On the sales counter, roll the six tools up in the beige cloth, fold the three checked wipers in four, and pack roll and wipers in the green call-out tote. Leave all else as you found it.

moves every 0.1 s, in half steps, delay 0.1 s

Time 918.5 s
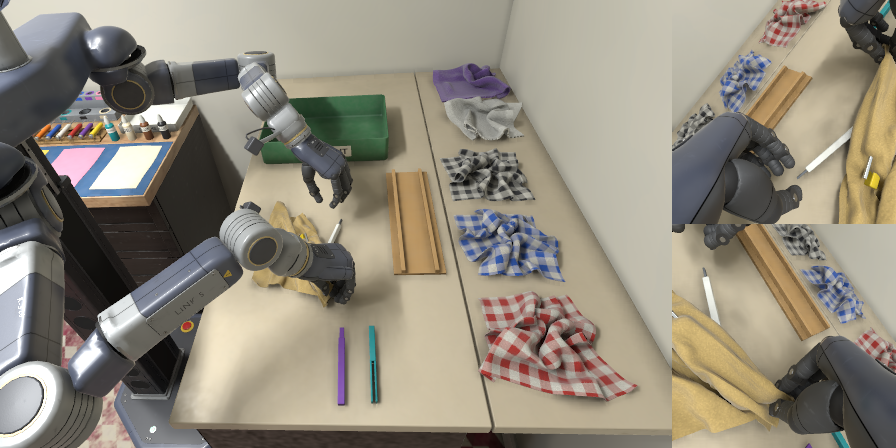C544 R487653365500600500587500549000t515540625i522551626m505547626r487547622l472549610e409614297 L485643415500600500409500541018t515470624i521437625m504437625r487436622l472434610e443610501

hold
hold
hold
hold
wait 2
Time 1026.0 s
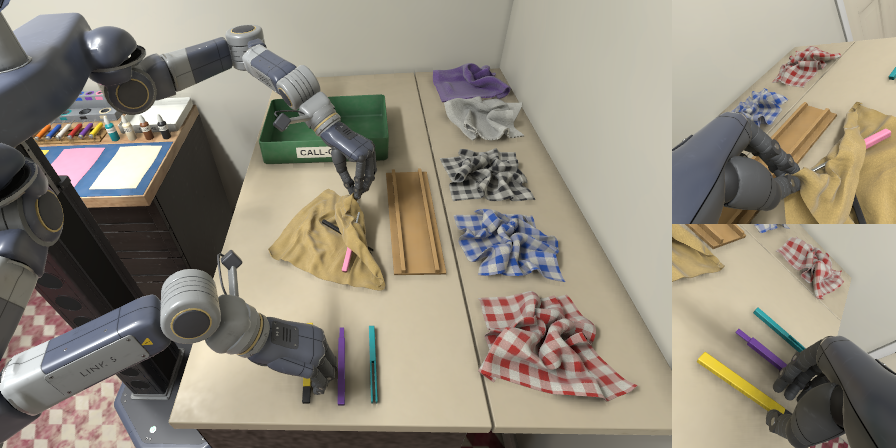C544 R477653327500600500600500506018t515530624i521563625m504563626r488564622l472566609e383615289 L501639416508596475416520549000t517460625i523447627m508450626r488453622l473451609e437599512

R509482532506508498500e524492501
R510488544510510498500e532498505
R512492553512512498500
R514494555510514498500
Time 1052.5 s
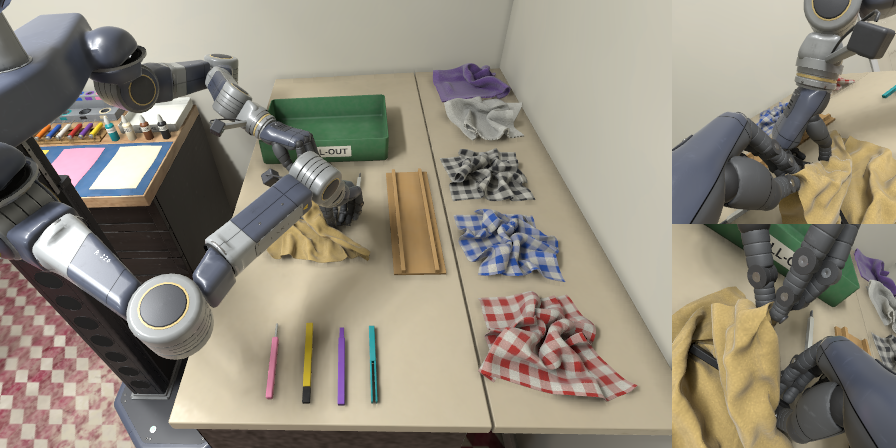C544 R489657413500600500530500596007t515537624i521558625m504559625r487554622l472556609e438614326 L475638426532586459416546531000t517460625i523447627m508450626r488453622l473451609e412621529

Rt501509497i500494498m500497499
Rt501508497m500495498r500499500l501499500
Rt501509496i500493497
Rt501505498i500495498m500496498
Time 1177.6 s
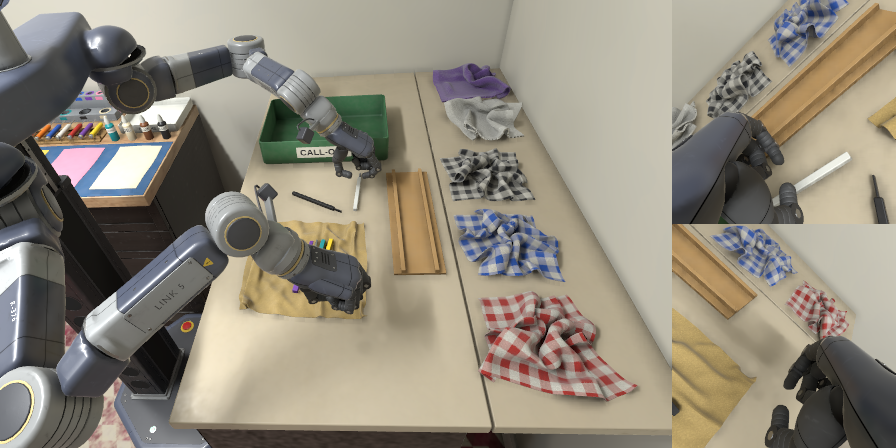C544 R491640348500600500600500510009t518530606i518564608m506543574r490540566l478539560e408615297 L502651440500600500401500514011t517471607i518435608m506457574r490460566l479461560e436605513

L498510500
L498506502
L498504502
hold
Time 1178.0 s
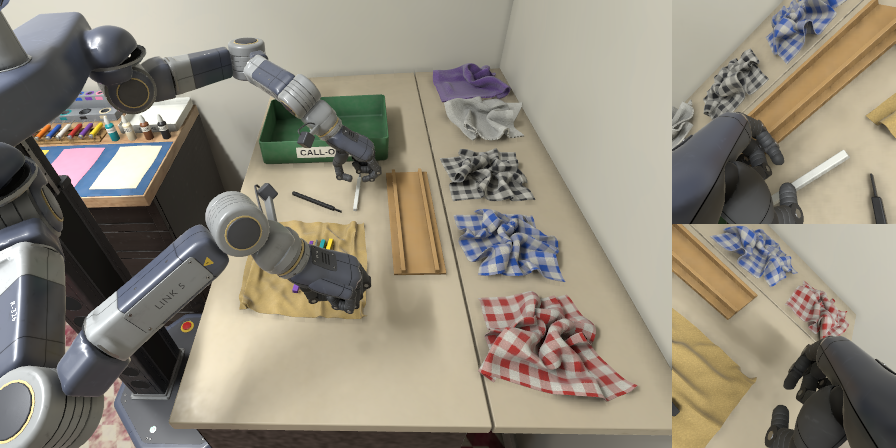C544 R491640348500600500600500510009t518530606i518564608m506543574r490540566l478539560e409615297 L502653440500600500401500514011t517471607i518435608m506457574r490460566l479461560e436606513

hold
L498500500
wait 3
L498502502
L498506502
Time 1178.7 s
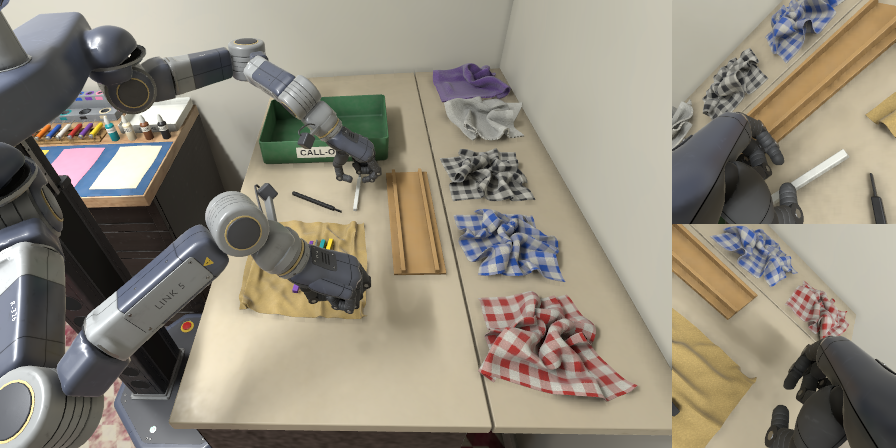C544 R491640348500600500600500510009t518530606i518564608m506543574r490540566l478539560e409615297 L502654440500600500401500514011t517471607i518435608m506457574r490460566l479461560e436607513

L498510502
L498514502500498500500
L496520502e500508498
L496522502e500508498
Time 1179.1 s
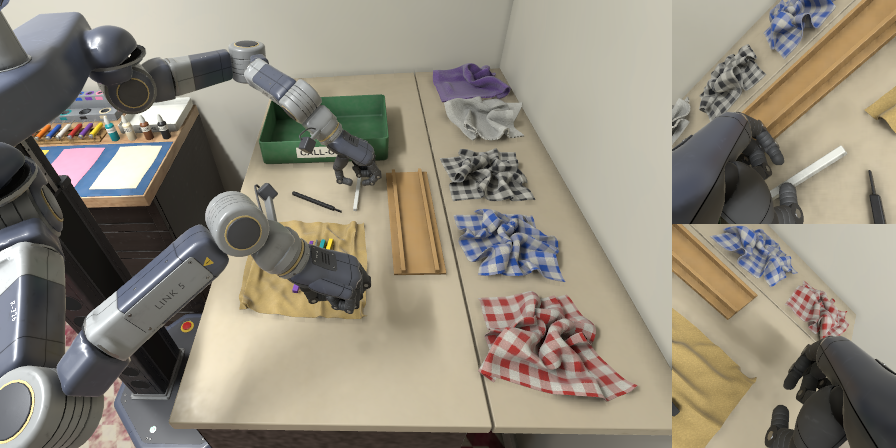C544 R491640348500600500600500510009t518530606i518564608m506543574r490540566l478539560e409615297 L502656440500600500401500513011t517471607i518435608m506457574r490460566l479461560e436608513

L496522502e500508498
L498518502500498500500
L498512502
L498508500
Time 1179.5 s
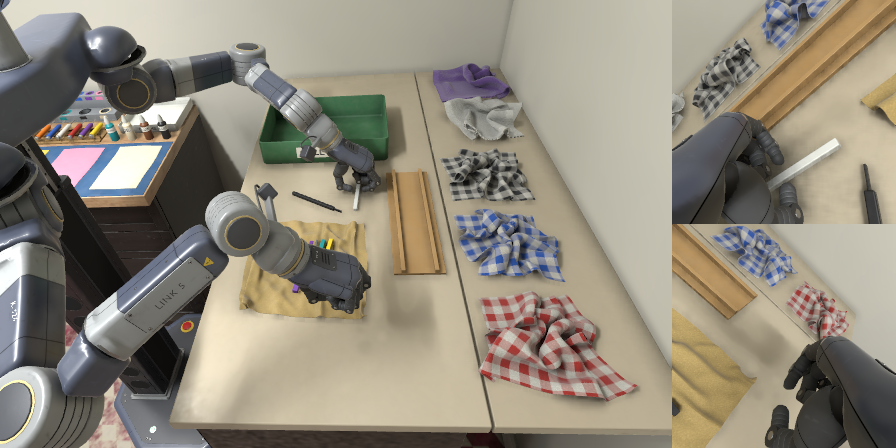C544 R491640348500600500600500510009t518530606i518564608m506543574r490540566l478539560e409615297 L502661440500600500401500513011t517471607i518435608m506457574r490460566l479461560e436610513

hold
hold
hold
hold
L498500502
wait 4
Lt500495500i500505500
hold
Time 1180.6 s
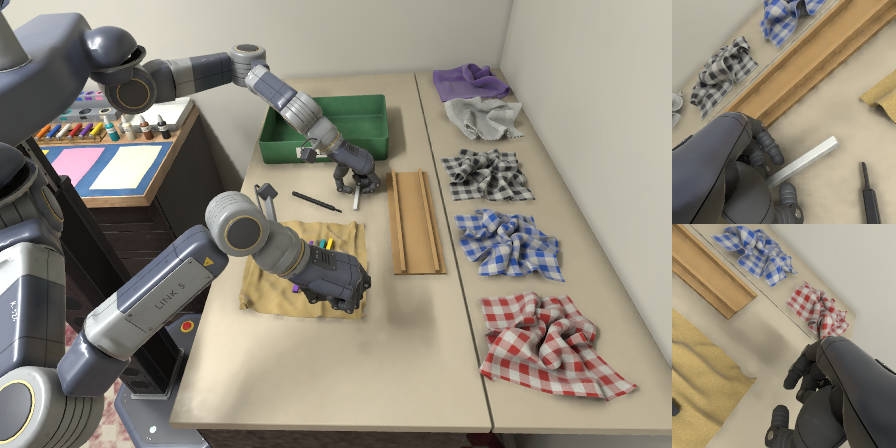C544 R491640348500600500600500510009t518530606i518564608m506543574r490540566l478539560e409615297 L502662441500600500401500513011t517471607i518435608m506457574r490460566l479461560e435610513

hold
Li500505500
Lt500498500i500505500
Li501505500
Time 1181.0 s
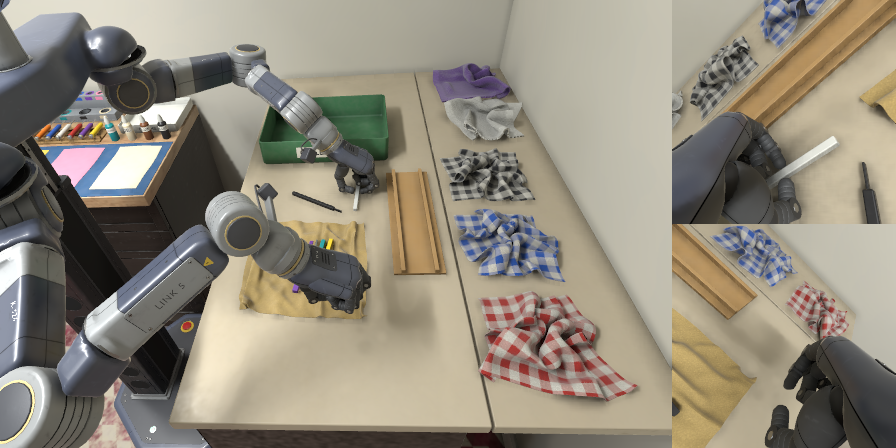C544 R491640348500600500600500510009t518530606i518564608m506543574r490540566l478539560e409615297 L502662441500600500401500513003t517466607i518441608m506457574r490460566l479461560e435610513

Lt500497500i501505500
Lt500501499i500501499
L498500500t500499498i500502498m500500499r500500499l500500499
Lt501496497i501504497m500500497r500500497l500500497
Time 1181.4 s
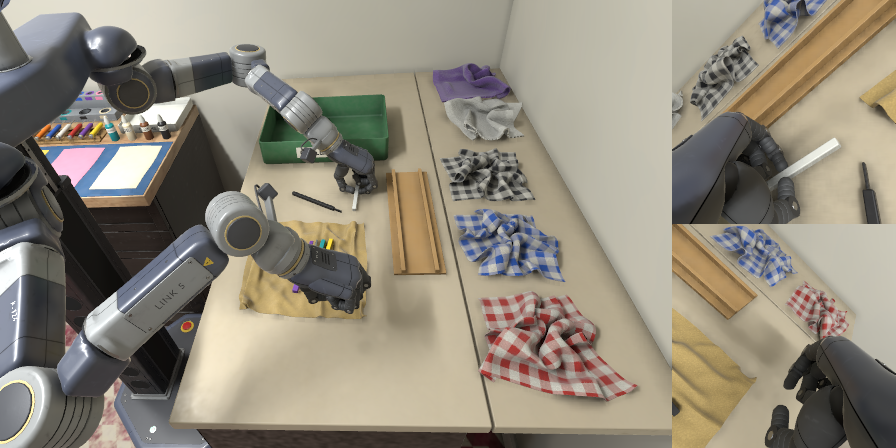C544 R491640348500600500600500509009t518530606i518564608m506543574r490540566l478539560e409615297 L502662441500600500401500513001t517466607i519444608m506457574r490460566l479461560e435610513

Lt501494497i501505497l501500497
Lt501494498i501506498m500500497r500500497
L498500502m500500497r500500497l501499498
Lm500500497l500500498
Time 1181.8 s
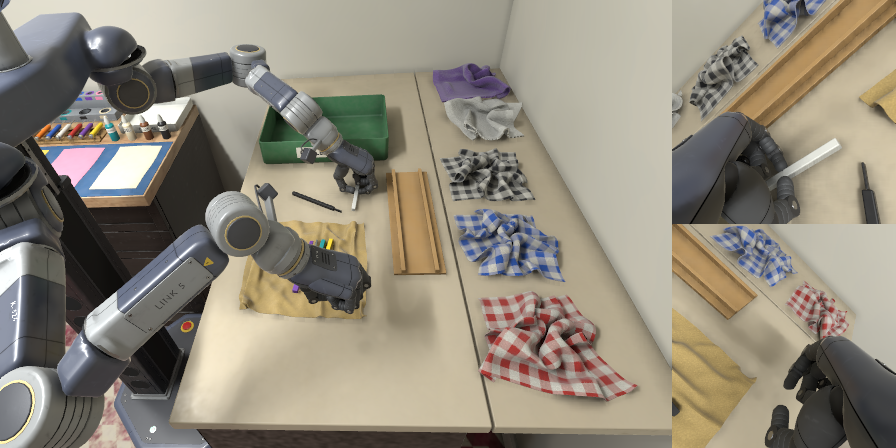C544 R491640348500600500600500509009t518530606i518564608m506543574r490540566l478539560e409615297 L502662440500600500401500513000t518465606i519445608m506457570r491460562l479461556e435610513

Li501506497m500500497r499500497l500500498
Lm500500497r499500497l500500498
hold
Lm500500497r500499497l500499498
hold
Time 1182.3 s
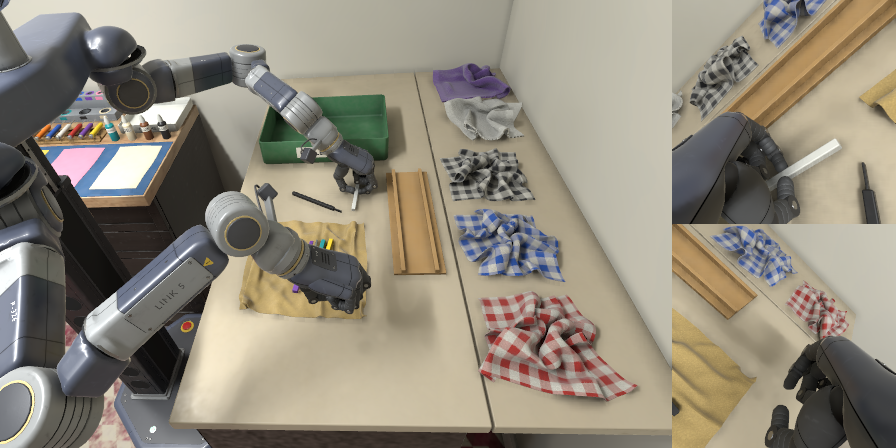C544 R491640348500600500600500509009t518530606i518564608m506543574r490540566l478539560e409615297 L502662440500600500401500513000t518465606i519445608m507456566r490459558l479460553e435610513

hold
Lm500499498r500499499l500499498
hold
hold
Lm500499499r500499499
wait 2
L498498500t501491496i502508495
L498496500i502509495
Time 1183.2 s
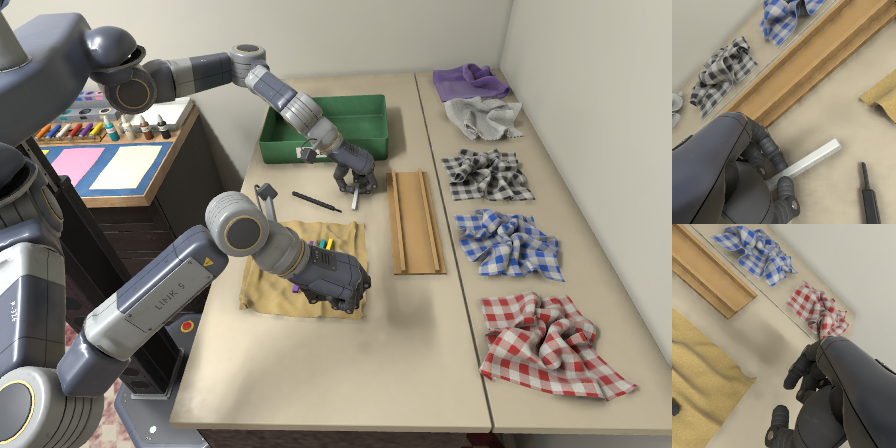C544 R491640348500600500600500510009t518530606i518564608m506543574r490540566l478539560e409615297 L502662440500600501401500513000t518465606i519445608m507455563r490458556l478459551e436610513

L498490500498500500500t501490496
L498486500
L498484502
L498482502
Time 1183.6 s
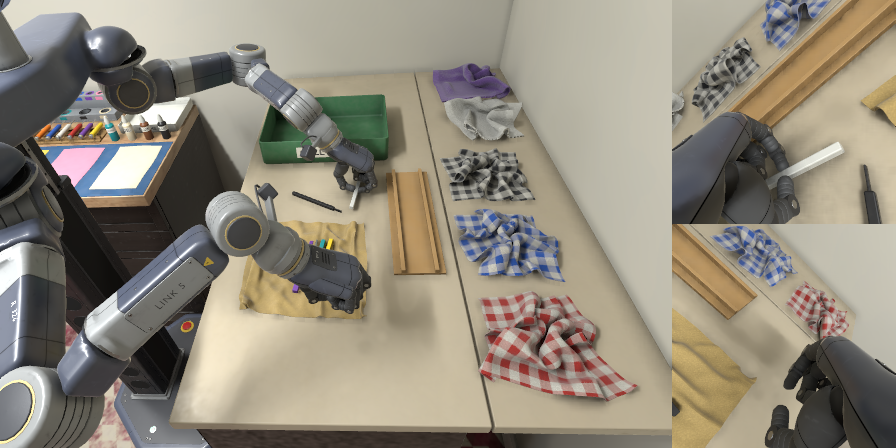C544 R491640348500600500600500510009t518530606i518564608m506543574r490540566l478539560e409615297 L502660440500600500401500513000t518464606i520445608m507455563r490458556l478459551e435610513

L498480500
L498482500
L498484500
L498486502
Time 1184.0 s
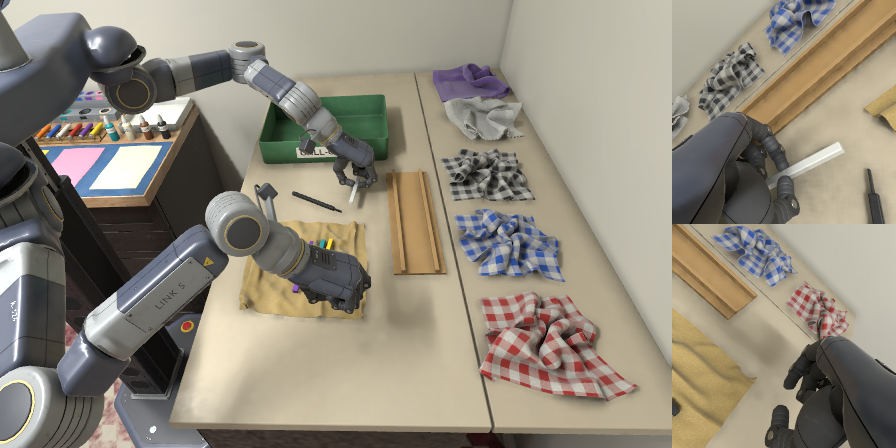C544 R491640348500600500600500510009t518530606i518564608m506543574r490540566l478539560e409615297 L502657440500600500401500513000t518464606i520445608m507455563r490458556l478459551e436608513

L498490502
L498494502
L498496500
hold
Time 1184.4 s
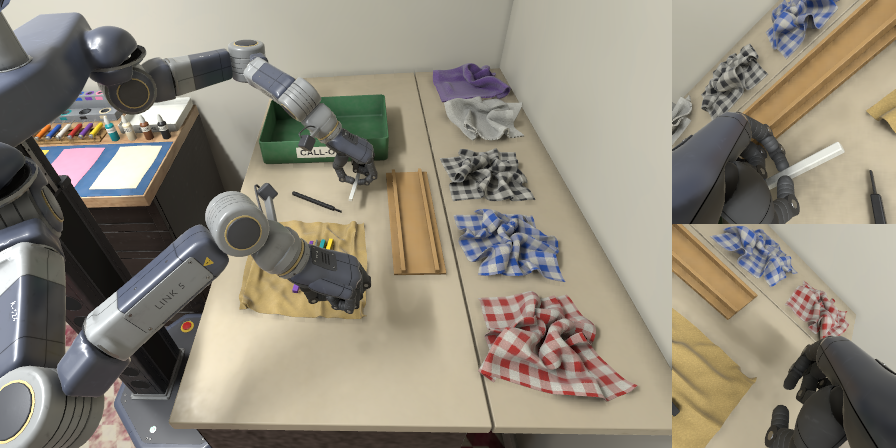C544 R491640348500600500600500510009t518530606i518564608m506543574r490540566l478539560e409615297 L502655441500600500401500513000t518464606i520445608m507455563r490458556l478459551e436607513

hold
Lt502491496i501510494
hold
L496496496
L492494490
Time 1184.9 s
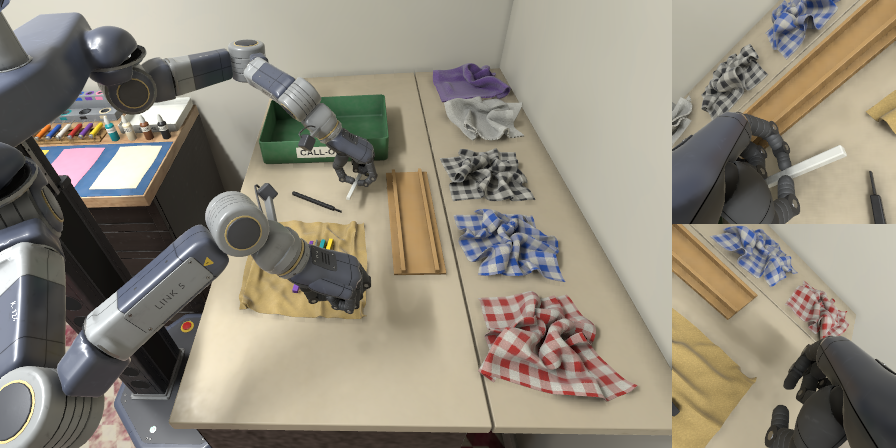C544 R491640348500600500600500510009t518530606i518564608m506543574r490540566l478539560e409615297 L502655440500600500401500513000t518465607i525446608m507455563r490458556l478459551e436607513

L489488482t502490495i496510493
L487484473500502500500e513486486
L483482463
L480480457500502500500t503490495i501509494
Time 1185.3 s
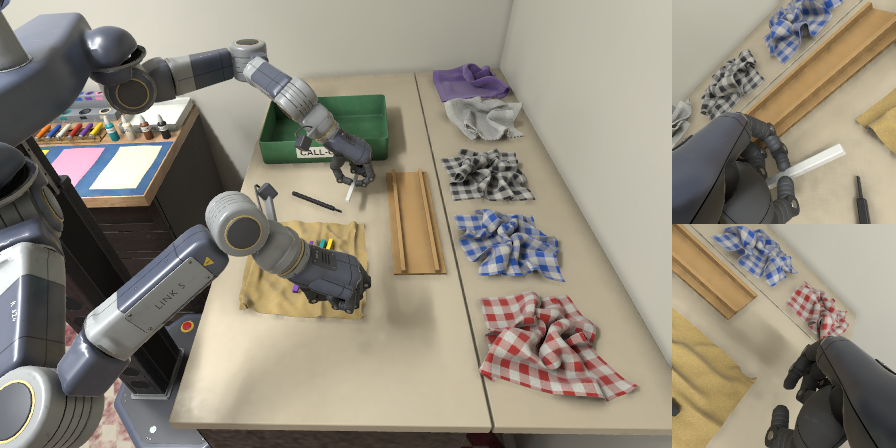C544 R491639348500600500600500509009t518530606i518564608m506543574r490540566l478539560e409615297 L500652436500600500401500513000t517465607i520446608m507455563r490458556l478459551e438606511

L478482451
L476488447500504500500
L474494441e524492461
L470500437500502500500e526490453
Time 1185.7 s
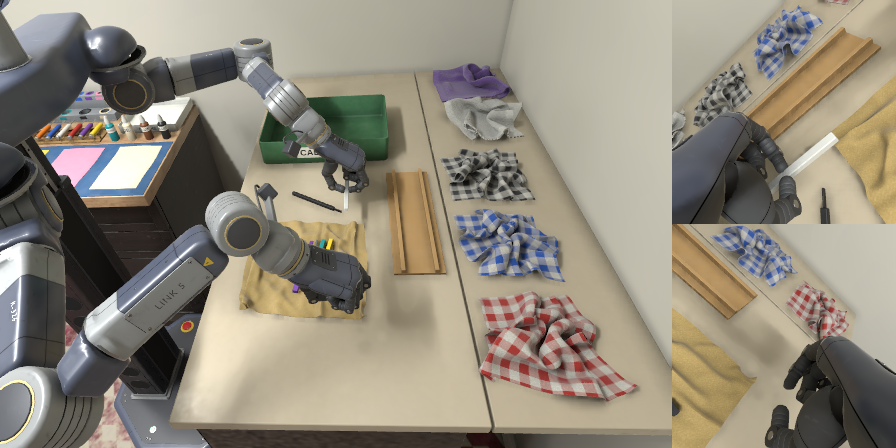C544 R491640348500600500600500509009t518530606i518564608m506543574r490540566l478539560e409615297 L495649424500600500401500516000t519465607i519446608m507455563r490458556l478459551e444603502

L469502435500504500500
L469504433
L469506431500502500500
L469506431500504500500e518500443
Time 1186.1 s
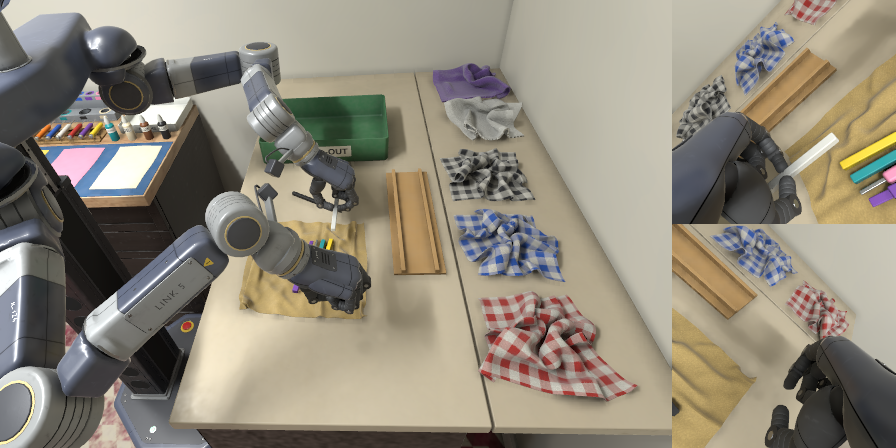C544 R491640348500600500600500509009t518530606i518564608m506543574r490540566l478539560e409615297 L490650411500600500402500517000t519465607i519446608m507455563r490458556l478459551e448603493

L469504433e516496441
L469506435500502500500e514498437
L472508441
L480508449498502498500
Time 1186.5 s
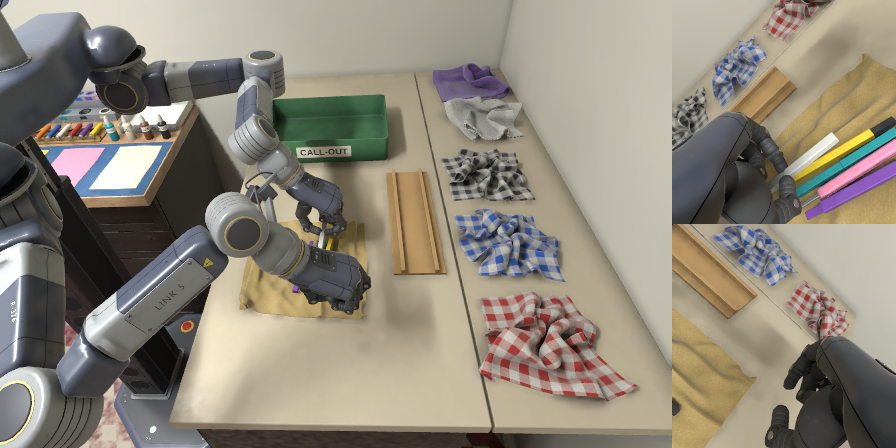C544 R491640348500600500600500509009t518530606i518564608m506543574r490540566l478539560e409615297 L483651395500600500402500519000t519465607i519446608m507455563r490458556l478459551e452603480

L485514463
L491516476500502500500
L495516486
L496516494
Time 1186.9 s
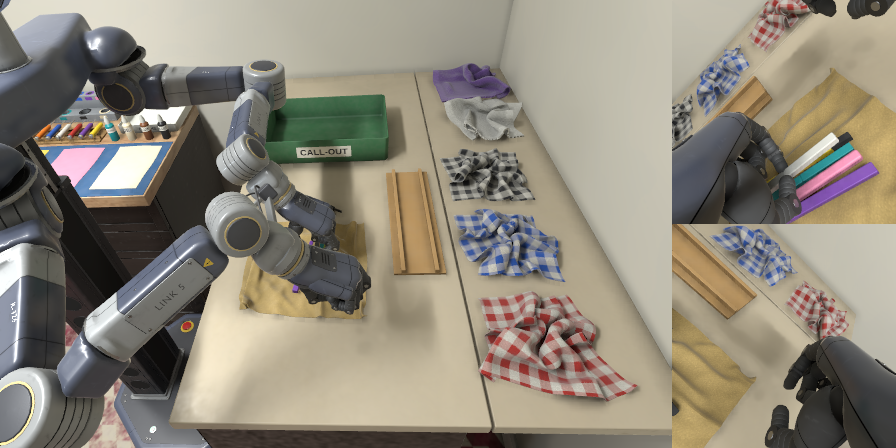C544 R491640348500600500600500509009t518530606i518564608m506543574r490540566l478539560e409615297 L480654386500600500402500521000t519465607i519446608m507455563r490458556l478459551e452605471

L498514498
L498510500
L498506502
hold
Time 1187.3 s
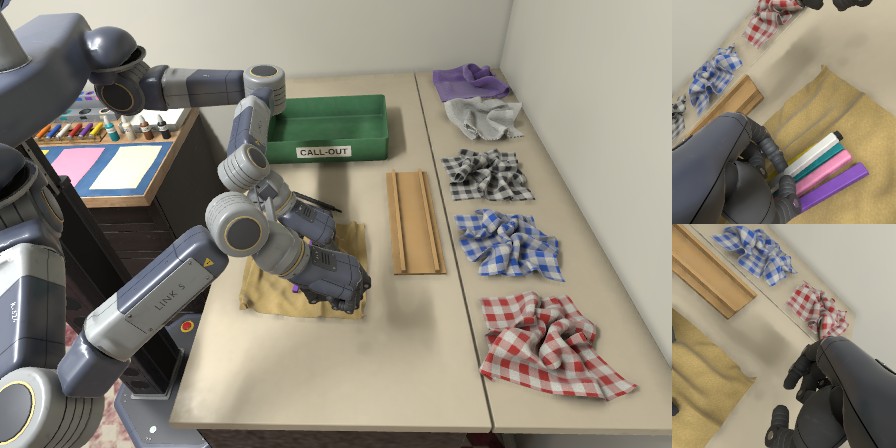C544 R491640348500600500600500510009t518530606i518564608m506543574r490540566l478539560e409615297 L480658384500600500402500521000t519465607i519446608m507455563r490458556l478459551e452607470

L498500504t500490495
hold
hold
hold
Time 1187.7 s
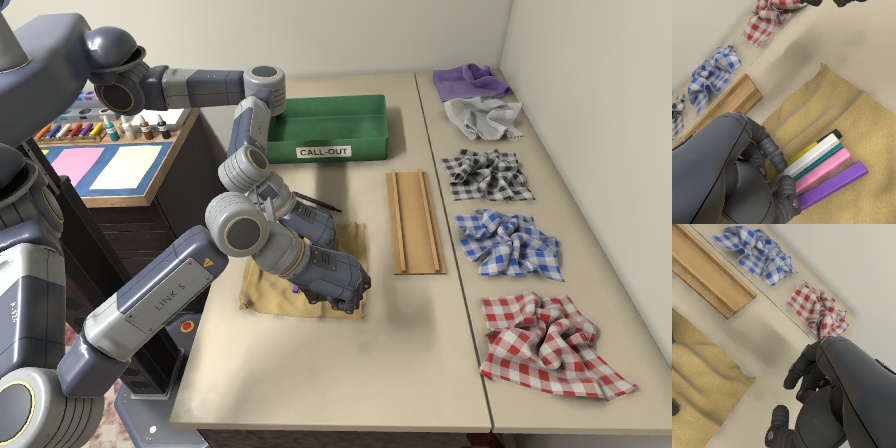C544 R491640348500600500600500510009t518530606i518564608m506543574r490540566l478539560e409615297 L480658385500600500402500521000t519465607i519446608m507455563r490458556l478459551e452607470

L498500500
hold
L498500500
hold
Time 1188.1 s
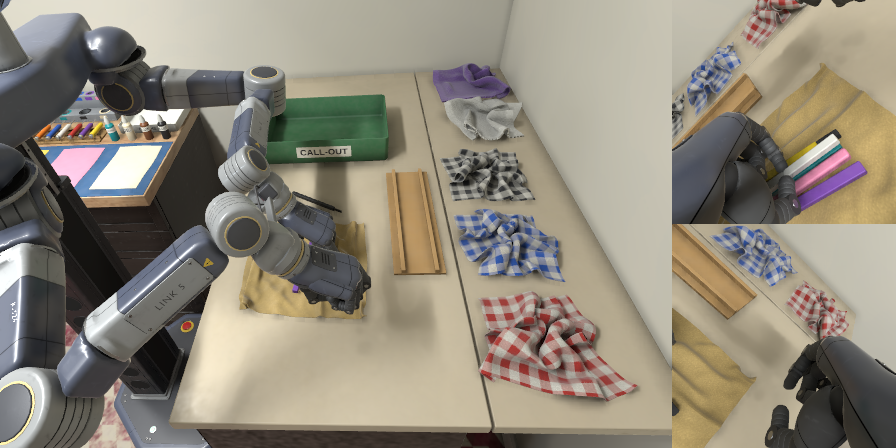C544 R491640348500600500600500509009t518530606i518564608m506543574r490540566l478539560e409615297 L480659384500600500402500521000t519465607i519446608m507455563r490458556l478459551e452607470

L496500500
hold
L498500502
hold
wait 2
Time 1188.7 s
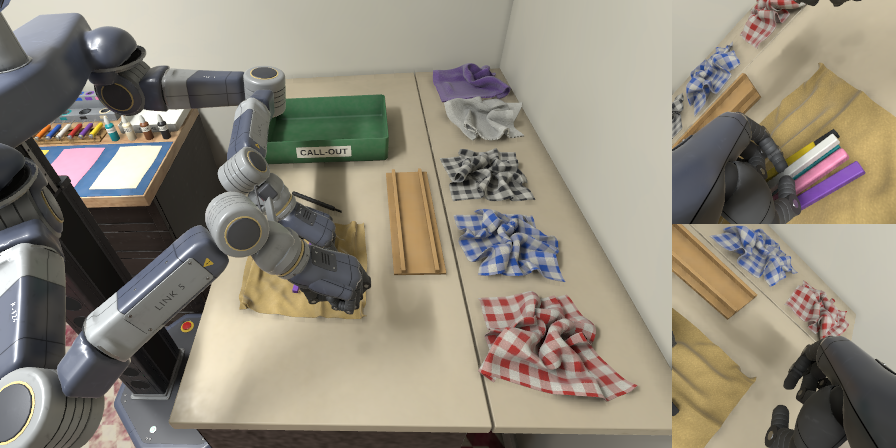C544 R491640348500600500600500510009t518530606i518564608m506543574r490540566l478539560e409615297 L480659384500600500402500521000t519465607i519445608m507455563r490458556l478459551e452608469

Lt500495497i501505497
Lt500500499i500501500
Lt500502500i500499500
Lt500503500i500497500
Lt500504502i499496500
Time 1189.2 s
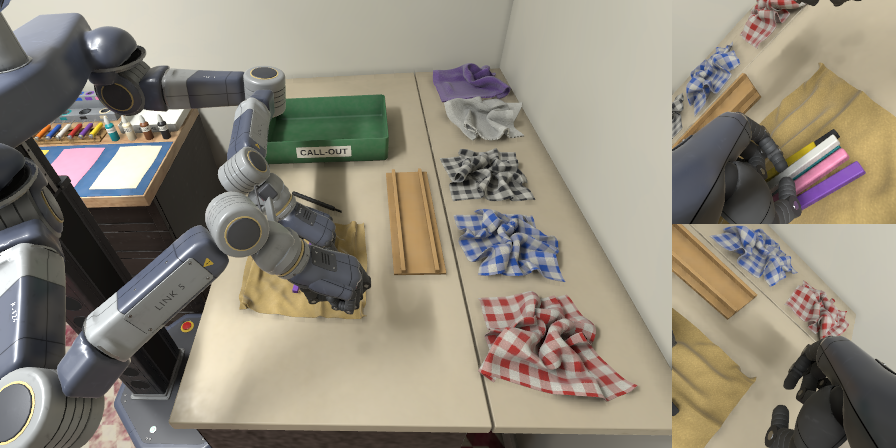C544 R491640348500600500600500510009t518530606i518564608m506543574r490540566l478539560e409615297 L480659384500600500402500521002t519466607i519444608m507455563r490458556l478459551e452608469

Lt500506500i499492500m500501503r500501502l500501501
Lt499502500m500501506r500503503l501502505
Lt499500499r500502506l500501504
Lm500500506r500501504l500501503
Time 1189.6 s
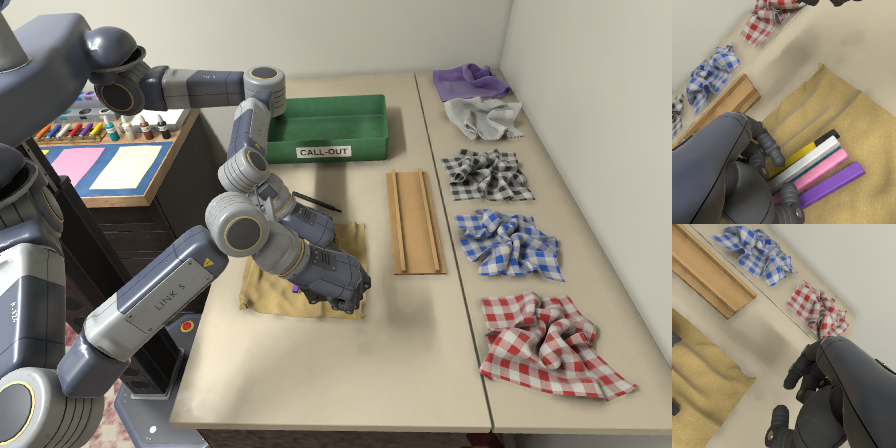C544 R491640348500600500600500509009t518530606i518564608m506543574r490540566l478539560e409615297 L480659384500600500402500521010t518471607i518436608m507456568r490460559l478460554e452608469

Lm500500505r500500503l500501504
Lm500501505r500500502l501501504
Lr500500502l501500504
Lr500500502
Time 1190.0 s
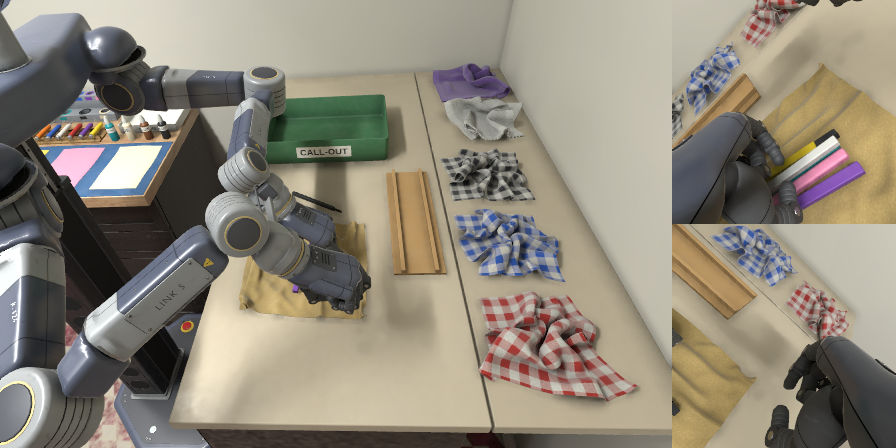C544 R491640348500600500600500510009t518530606i518564608m506543574r490540566l478539560e409615297 L480659384500600500402500521009t518470607i518436608m507457574r490460563l479461559e452608469

Lr500500502
Lr500500502
hold
Lr500500501
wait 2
L498494502t500501500i500499500
L498490502e502488502
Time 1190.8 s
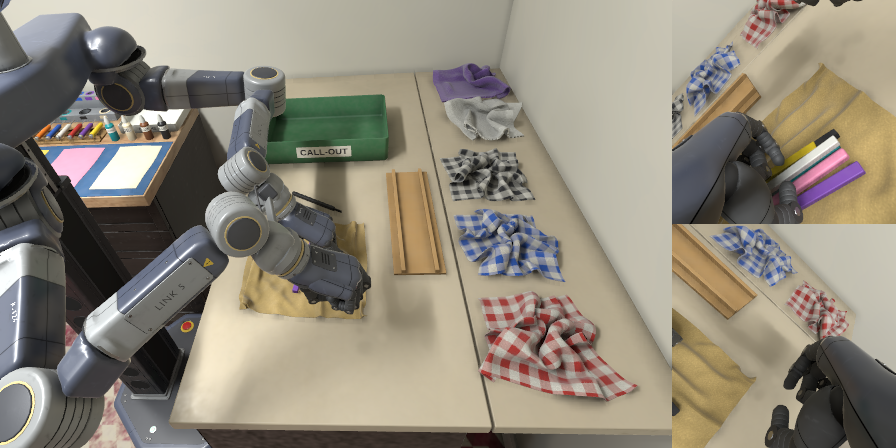C544 R491640348500600500600500509009t518530606i518564608m506543574r490540566l478539560e409615297 L480659384500600500402500521009t518470607i518436608m507457574r490460566l479461559e452608469

L498484502
L498478504
L498472506500504500500
L498474512500508500500
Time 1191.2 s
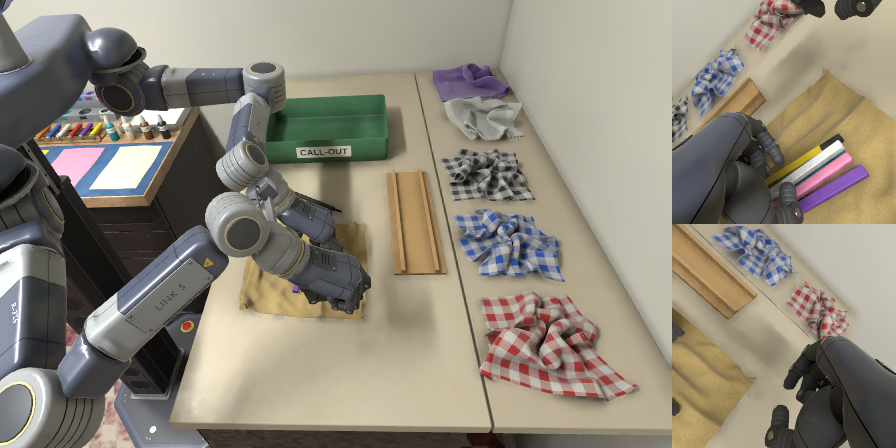C544 R491640348500600500600500510009t518530606i518564608m506543574r490540566l478539560e409616297 L480655384500600500402500521010t518471607i518435608m507457574r490460566l479461559e453605469

L497478520500516500500
L497482526498522500500
L497486534500526500500
L499490538500530500500e490496558
